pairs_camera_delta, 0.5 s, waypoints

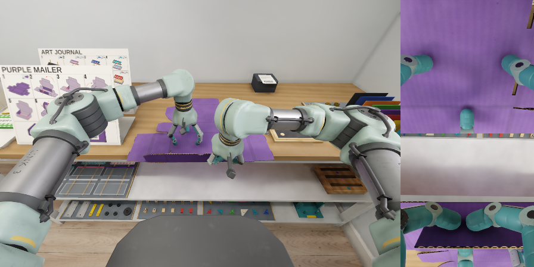R 79 84 555, 0 50 86, -87 -43 25, 11, tips 0 -16 129, 10 2 127, -13 5 128. L -56 17 658, 1 73 68, -87 35 -36, 85, tips 0 51 147, 44 -25 146, -44 -26 147. Base. Head 0 43. Camera 476, 0 -73 -68

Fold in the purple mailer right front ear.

R: position x=+1 y=-12 z=-17 rotation rx=-1.0 ry=-0.1 rz=+0.1 grip=-4 thumb thumb_x=+0 thumb_y=+1 thumb_z=+0 index index_x=-1 index_y=+0 index_z=+0 middle middle_x=+2 middle_y=-1 middle_z=+0 | L: position x=+0 y=+11 z=+8 rotation rx=-0.5 ry=-0.1 rz=+0.6 grip=+8 thumb thumb_x=+0 thumb_y=+2 thumb_z=+0 index index_x=+6 index_y=-3 index_z=+1 middle middle_x=-2 middle_y=-3 middle_z=+1 | base forward=+0 left=+0 turn_left=+0.0
